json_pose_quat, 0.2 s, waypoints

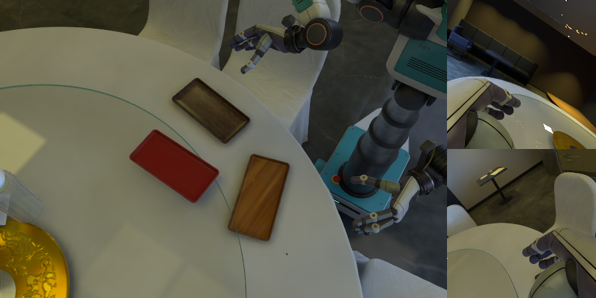R 373 -426 1201, 72 -49 -49, -64 -73 -22, 93, tips 15 -10 122, 21 103 119, 4 105 123, -13 105 119, -28 101 98. L 547 -4 1138, 42 -86 -27, -91 -40 -14, 93, tips 15 10 122, 21 -103 119, 4 -105 123, -13 -106 119, -28 -102 98. Camera 981 -50 2049, -38 -27 -89, -54 84 -3
{"right": {"position": [0.373, -0.426, 1.201], "rotation": [0.087, 0.785, -0.355, 0.500], "gripper": 0.093, "thumb": [0.015, -0.010, 0.122], "index": [0.021, 0.103, 0.119], "middle": [0.004, 0.105, 0.123], "ring": [-0.013, 0.105, 0.119], "little": [-0.028, 0.101, 0.098]}, "left": {"position": [0.547, -0.004, 1.138], "rotation": [0.281, 0.643, -0.470, 0.535], "gripper": 0.093, "thumb": [0.015, 0.010, 0.122], "index": [0.021, -0.103, 0.119], "middle": [0.004, -0.105, 0.123], "ring": [-0.013, -0.106, 0.119], "little": [-0.028, -0.102, 0.098]}}

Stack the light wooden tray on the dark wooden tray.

{"left": {"position": [0.567, -0.059, 1.152], "rotation": [0.206, 0.651, -0.553, 0.476]}}
